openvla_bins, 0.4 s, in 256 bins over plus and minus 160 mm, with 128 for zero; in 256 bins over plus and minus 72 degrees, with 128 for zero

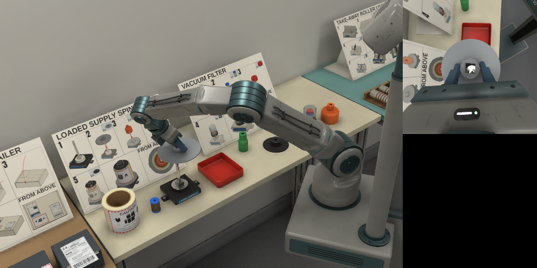R -78 39 1615, 44 51 74, 66 38 -65, 47. Base. Camera 1133, -8 -82 -56

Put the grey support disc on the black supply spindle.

122 131 123 128 128 128 74 128 128 128
